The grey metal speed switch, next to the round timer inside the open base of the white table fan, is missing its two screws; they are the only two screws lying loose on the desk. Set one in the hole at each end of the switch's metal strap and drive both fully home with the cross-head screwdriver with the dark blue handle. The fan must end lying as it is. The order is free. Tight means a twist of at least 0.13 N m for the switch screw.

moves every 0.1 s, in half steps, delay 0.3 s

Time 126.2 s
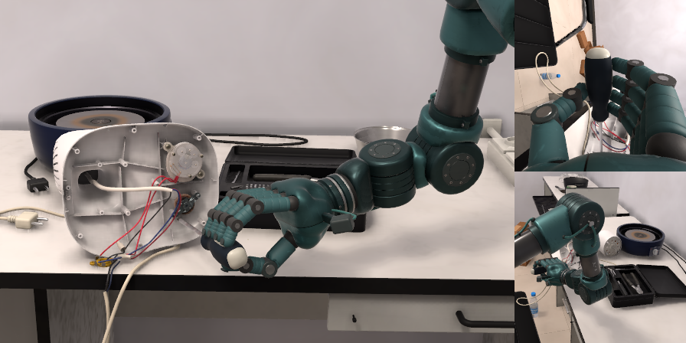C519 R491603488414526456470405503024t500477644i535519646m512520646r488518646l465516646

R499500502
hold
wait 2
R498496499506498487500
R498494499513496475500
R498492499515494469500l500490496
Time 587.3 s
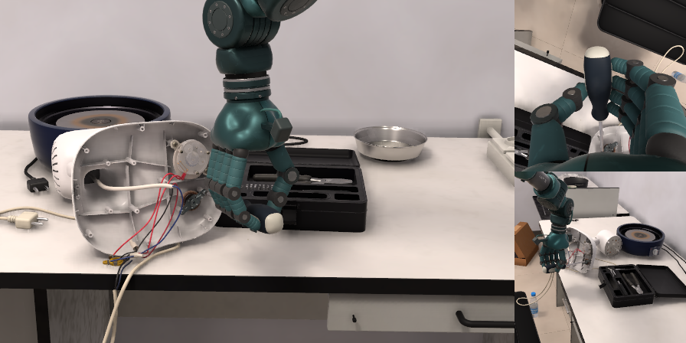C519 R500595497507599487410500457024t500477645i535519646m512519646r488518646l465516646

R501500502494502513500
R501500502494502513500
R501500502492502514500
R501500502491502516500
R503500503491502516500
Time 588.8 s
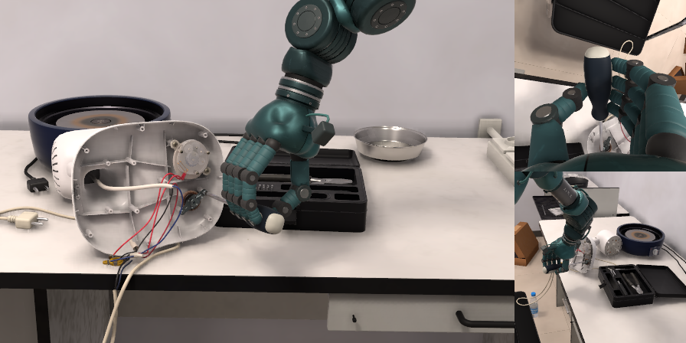C519 R501595498467589469416458467024t500477645i535519646m512519646r488518646l465516646

hold
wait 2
R499502502
R498502501
R498502501
R498502501
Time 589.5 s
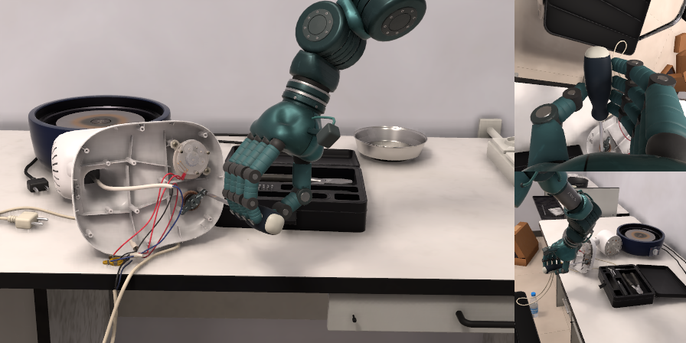C519 R501595498464587468417454468024t500477645i535519646m512519646r488518646l465516646

hold
hold
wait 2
R497500503504498493500
R495500503506498485500
R496498501509496482500
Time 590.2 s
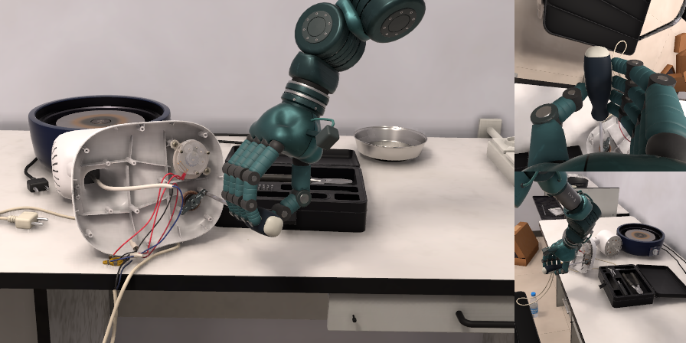C519 R500596497463587468417454468024t500477645i535519646m512519646r488518646l465516646

R496498501510496480500
R496498501511496476500
R494498500513496475500
R494498500513494475500
R494498500511496476500
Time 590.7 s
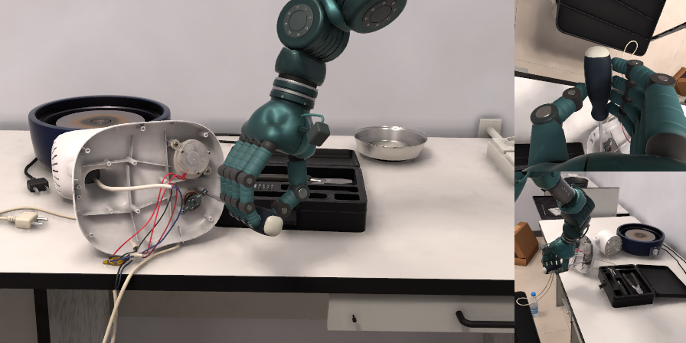C519 R500596498477593473412468464024t500477645i535519646m512519646r488518646l465516646

R494498500510496478500
R494498500512496478500
R496500501512496480500
R496500501509496482500
R496500501507496483500
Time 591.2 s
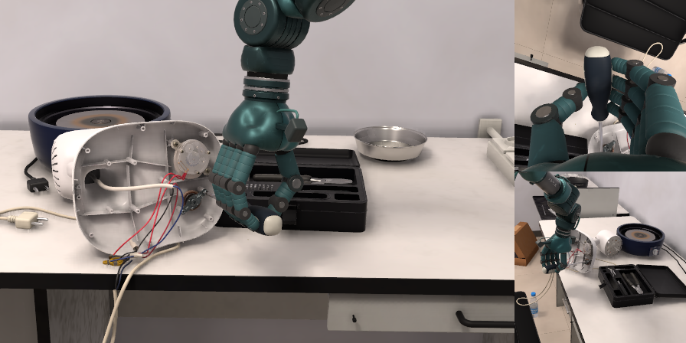C519 R500596497497598482409490459024t500476645i535519646m512519646r488518646l465515646

R496500501508496486500
R496500501505498489500
R496498501504498493500
R498500501501498498500
R499500502499500502500
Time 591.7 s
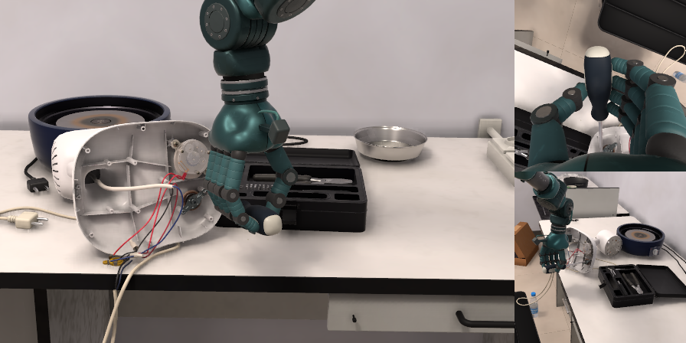C519 R499596497512599490410506456024t500476645i535519646m512519646r488517646l465515646

R501500502496500507500
R499500502495500511500
R501500502494500513500
R501500502494502513500
R501498502492502512500
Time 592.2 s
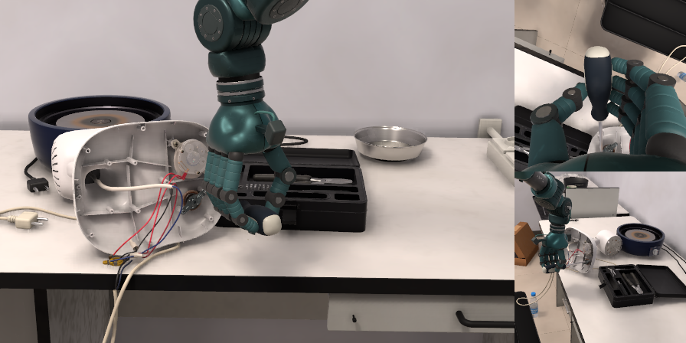C519 R499596497510599489410505457024t500476645i535519646m512519646r488517646l465515646

R501500502492502514500
R501500502491500516500
R501500502491502516500
R501500502491502516500
R501500502491502518500
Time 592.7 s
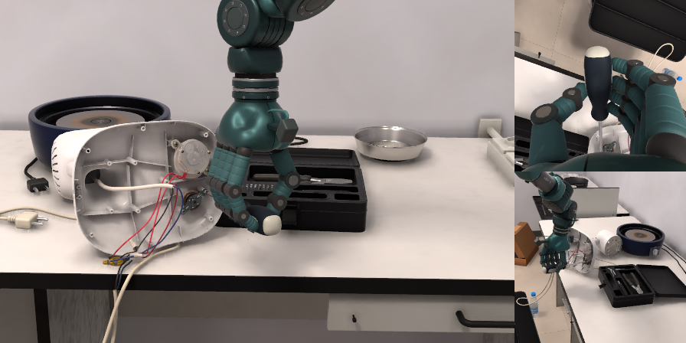C519 R499596497498599483409491459024t500476645i535519646m512519646r488518646l465515646

R503500503490502520500
R503500503490502522500
R503500503490502520500
R503502503491502518500
R501502502491502518500
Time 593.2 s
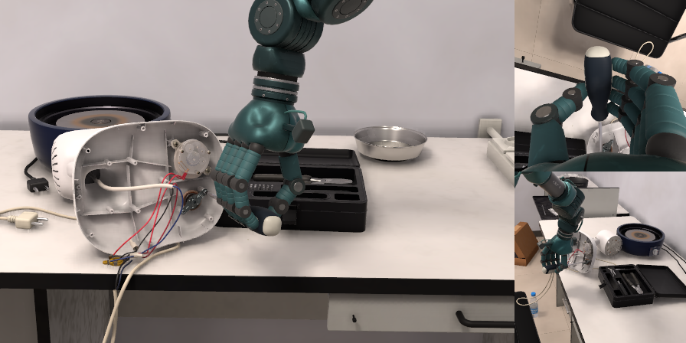C519 R500596497483595476411474462024t500476645i535519646m512519646r488517646l465515646

R501502502491502518500
R501500502492502514500
R501500502493502510500
hold
hold
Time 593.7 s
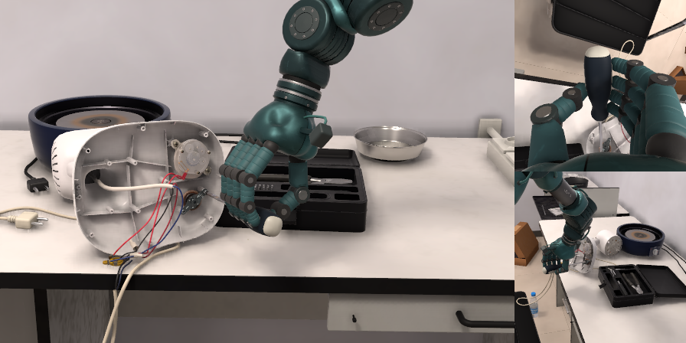C519 R500596498467589470416457467024t500476645i535519646m512519646r488517646l465515646

hold
R499500502504498493500
R499498502509496484500
R496498501513494475500
R494498498514494471500
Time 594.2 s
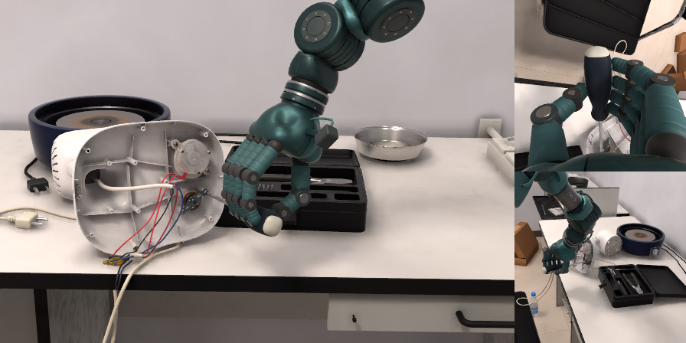C519 R500596498465588469416456468024t500477645i535519646m512519646r488518646l465516646

R494498498515494469500
R494498498515496469500
R494498498515496469500
R494498498515494469500
R494498498514494471500
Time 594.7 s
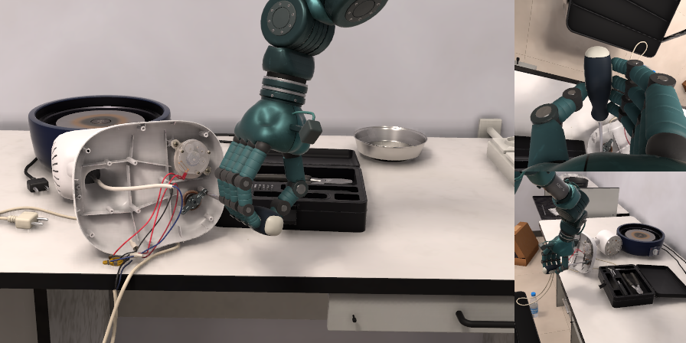C519 R500596498487596477411478461024t500477645i535519646m512519646r488518646l465516646

R494500498514496473500
R494500498513496477500
R496500499509496484500
R498498501505498491500
hold
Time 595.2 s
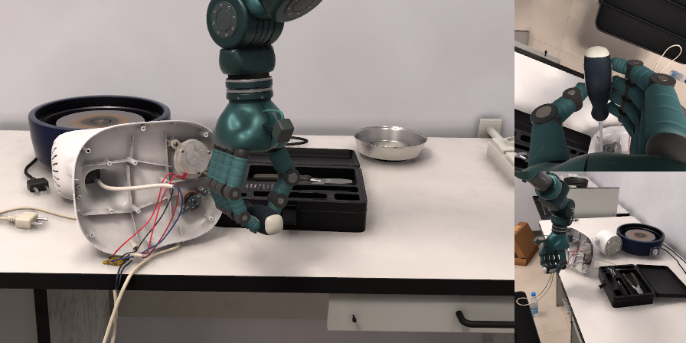C519 R499596497511599489410506456024t500477645i535519646m512519646r488518646l465516646

R499500502499500502500
R499500502496500505500
R501500502495502509500
R501500502494502513500
R501500504494502515500
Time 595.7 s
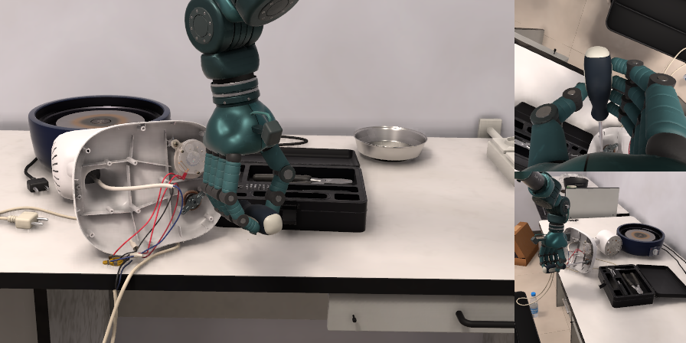C519 R499596497516598491411510456024t500477645i535519646m512519646r488518646l465516646

R501500504494502513500
R501500502494502513500
R501498502492500512500
R501498502492500512500
R501500502492502514500
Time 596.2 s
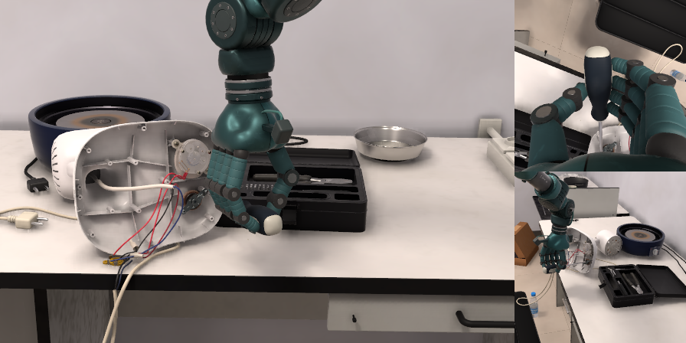C519 R499596498505599487409499458024t500477645i535519646m512519646r488517646l465515646

R501500502494502515500
R501500502494502513500
R499498502495502511500
R501500502495500511500
R501500502496500507500
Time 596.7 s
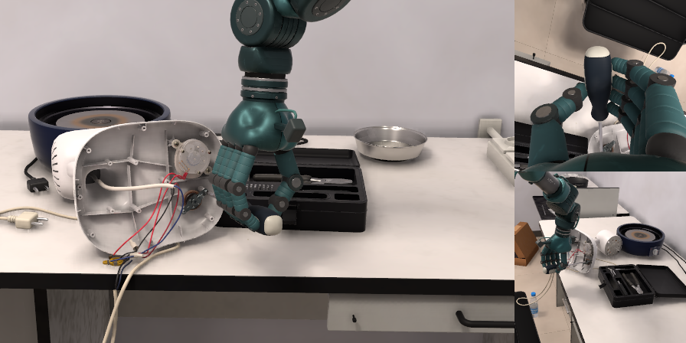C519 R500596498493598481410486459024t500476645i535519646m512519646r488517646l465515646

R499500502496500505500
hold
Ri500487495m500487496l500491497
hold
hold
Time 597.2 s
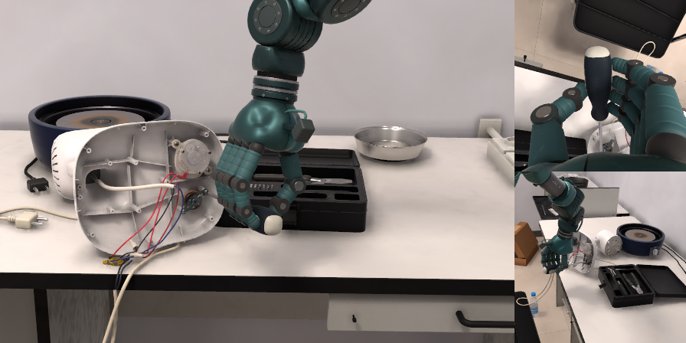C519 R500596498486596477411478461024t500476645i535519646m512519646r488517646l465515646

hold
R500500500
R502500501
R502498499
R502498494
R502498492
R502500494
R501500496
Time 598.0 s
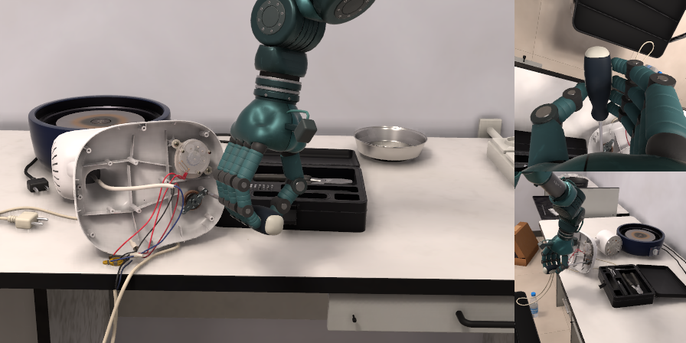C519 R500596498486596478411478461024t500477645i535519646m512519646r488518646l465516646

hold
hold
hold
R500498500505496489500
R499498502511494476500
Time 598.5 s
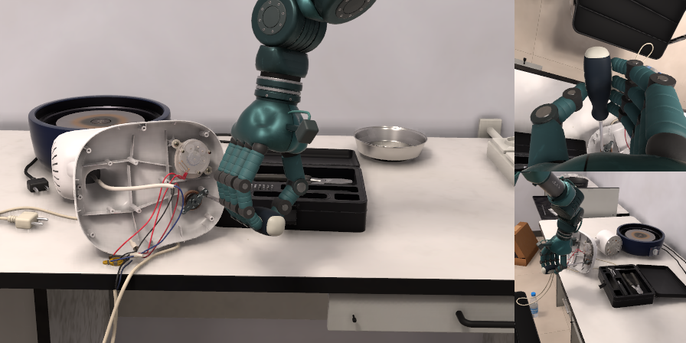C519 R501596496486596477411478461024t500477645i535518646m512519646r488518646l465516647

R499496502512492470500
R499496502512492470500
R499494502514492471500
R499494502515492469500
R499494502513492468500
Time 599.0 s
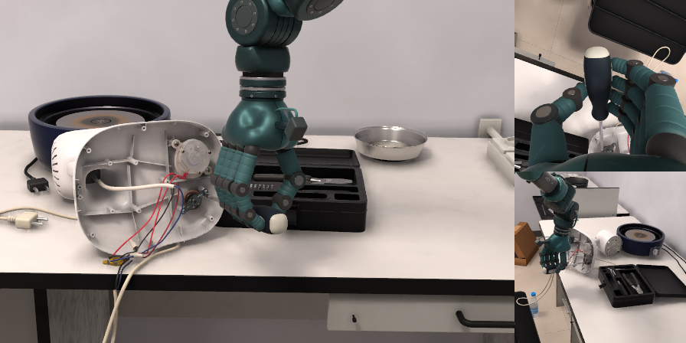C519 R501595497508599485411500455024t500477645i535518646m512519646r488518646l465516647

R500494500512492470500
R500496500509494482500
hold
hold
R500500500501500498500
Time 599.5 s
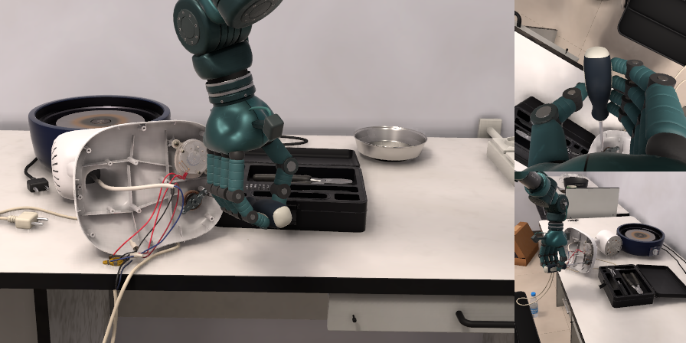C519 R502594498529596495416523451024t500477645i535518646m512519646r488518646l465516647

hold
hold
R499498502
R499496504
R498498506
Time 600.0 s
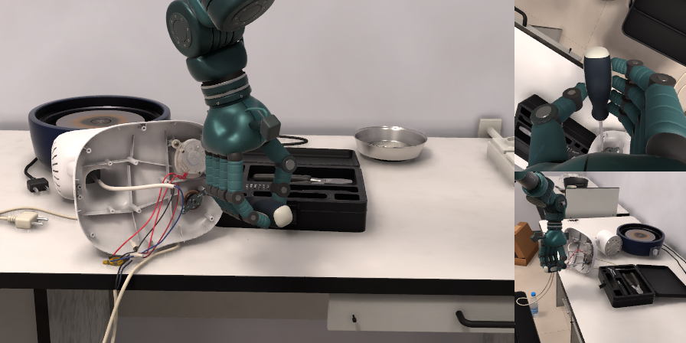C519 R502594498530595496416524451024t500477645i535518646m512519646r488518646l465516647

hold
R499500502
hold
hold
R500498500
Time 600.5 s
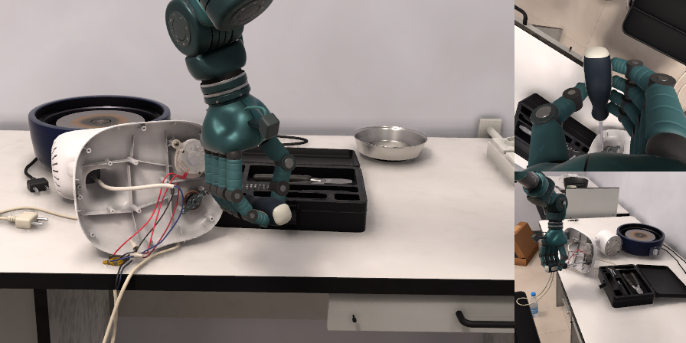C519 R501593499530595496416524451024t500477645i535518646m512519646r488518646l465516647

R499498498
R499498498
R500498500
hold
R499500502
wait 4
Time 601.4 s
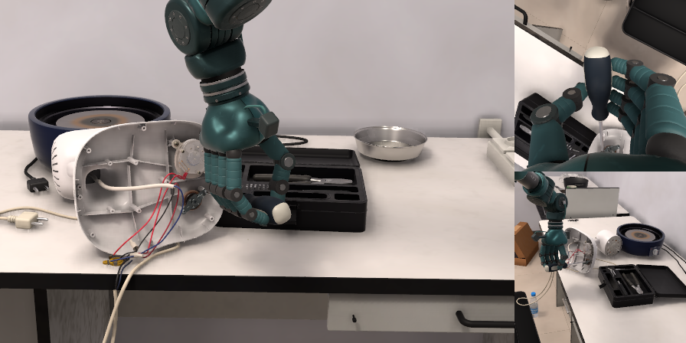C519 R501593499530595496416524451024t500477645i535518646m512519646r488518646l465516647

R499500502
hold
R499500504
hold
hold
hold
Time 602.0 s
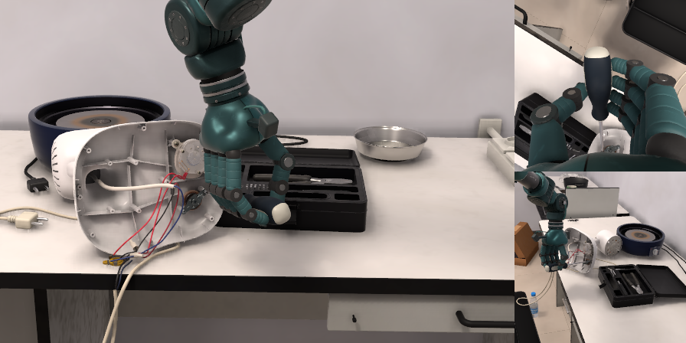C519 R501593499530595496417524451024t500477645i535518646m512519646r488518646l465516647

hold
R501500504495502509500
R501500504491504518500
R503498505491504518500
R501498504494502515500
hold
R499500502
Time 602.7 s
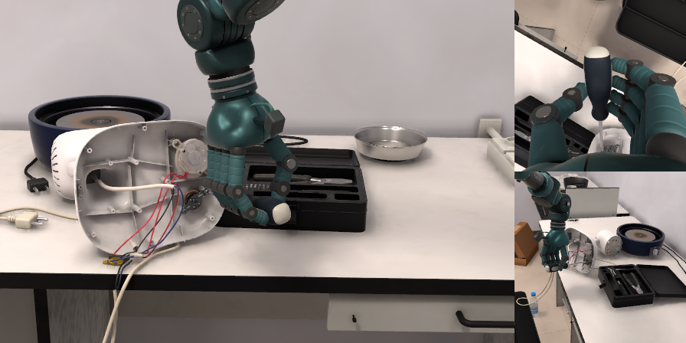C519 R501593499522597491414515451024t500477645i535518646m512519646r488518646l465516647

R498500501499500502500r500490497l500489496
hold
hold
R499500504496502505500
R501500504495502511500
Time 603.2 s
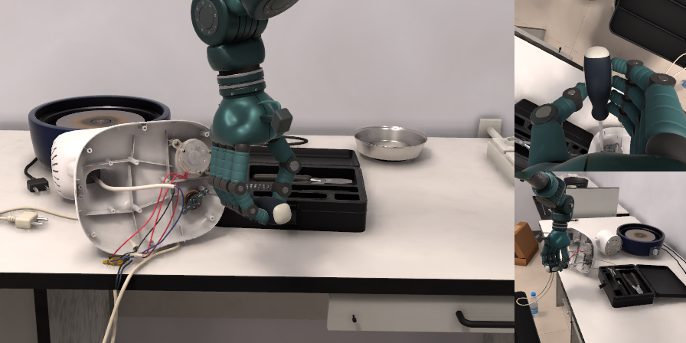C519 R502593499518598489413511451024t500477645i535518646m512519646r488518646l465516647

R503500505494502515500
R501500504494502513500
R499500504496502507500
hold
hold
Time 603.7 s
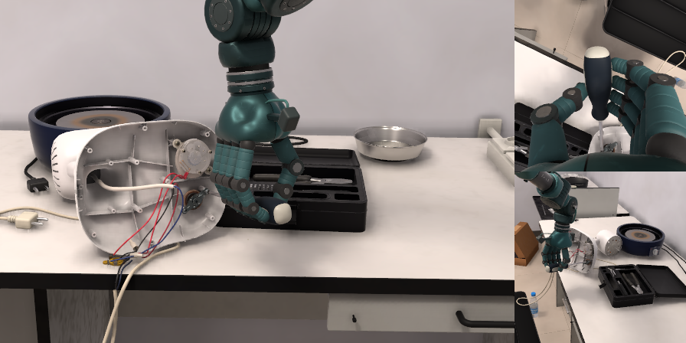C519 R502593500510598485412502453024t500477645i535518646m512519646r488518646l465516647

R499500502
hold
R499500502499500504500
R499500504496500507500
R501498504495502509500
R501498504495502511500
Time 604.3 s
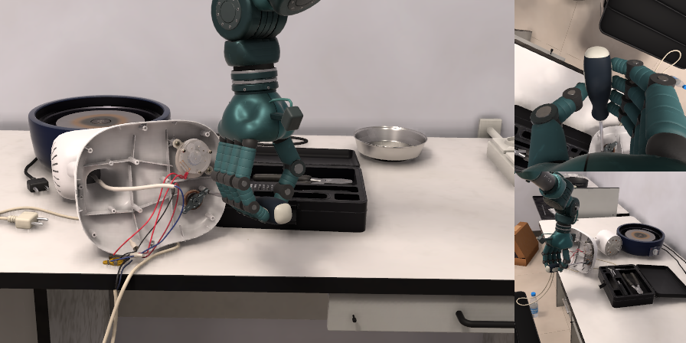C519 R502593500507598483412499453024t500477645i535519646m512519646r488518646l465516647

R499500504495502509500
R499500504
hold
hold
hold
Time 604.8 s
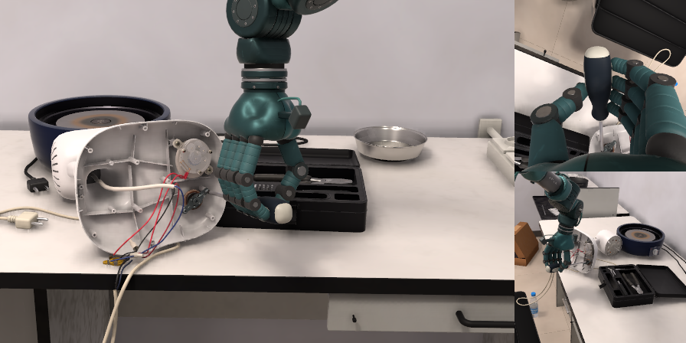C519 R502593500502598480411492455024t500477645i535518646m512519646r488518646l465516647

R499500502498500506500
R501500504495502509500
R501500504495502511500
R499500504495502511500
hold
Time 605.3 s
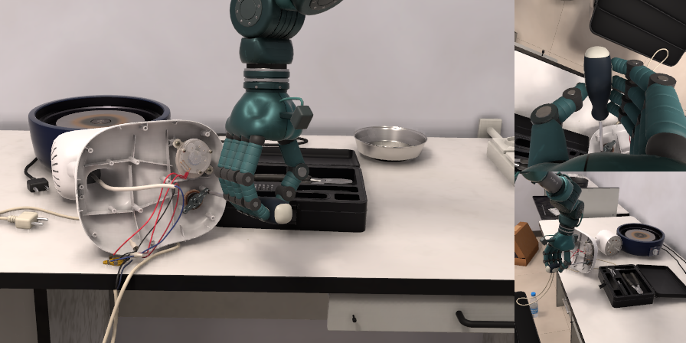C519 R503593500497597478411488455024t500477645i535518646m512519646r488518646l465516647

hold
R499500502
hold
hold
hold
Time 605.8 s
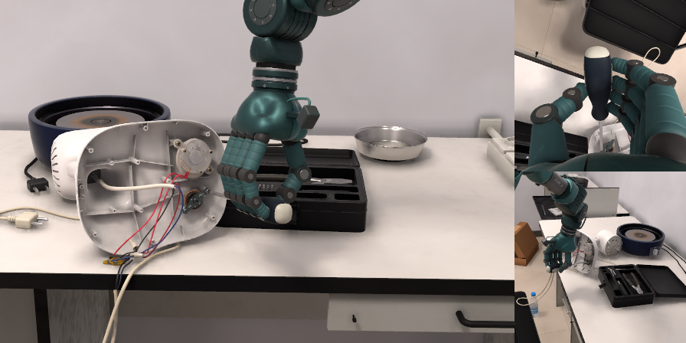C519 R503593500494597476412483456024t500477645i535519646m512519646r488518646l465516647

R500500500
hold
R501498498
R502498494
R502498492
R502498494
R504498495
hold
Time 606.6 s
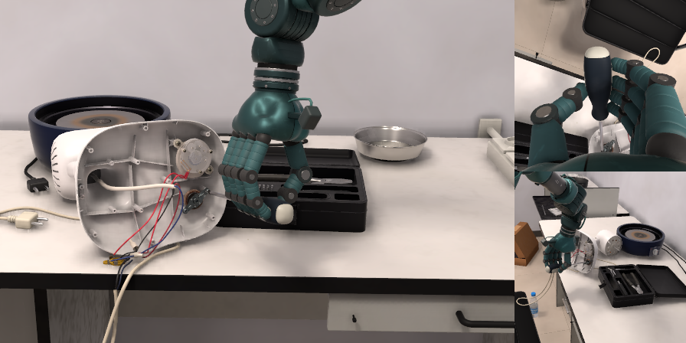C519 R503593499493597476412483456024t500477645i535518646m512519646r488518646l465516647

hold
hold
R498500499505498491500
R496500501510496480500
R492500498513494475500
R492500500515494475500
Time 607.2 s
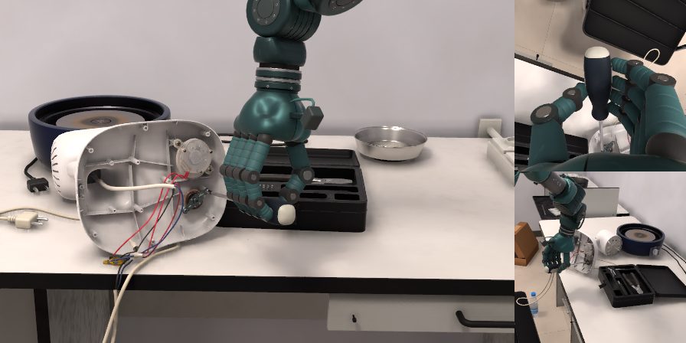C519 R504593499494597476412484456024t500477645i535518646m512519646r488518646l465516647

R494498498515494475500
R496498499515496475500
R494500498516494473500
R494502498513494475500
R496500499509496484500
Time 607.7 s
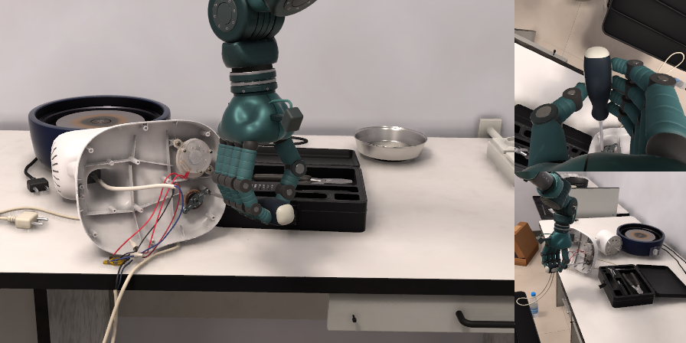C519 R503593499516598488413508452024t500477645i535518646m512519646r488518646l465516647

hold
hold
hold
R499500502
hold
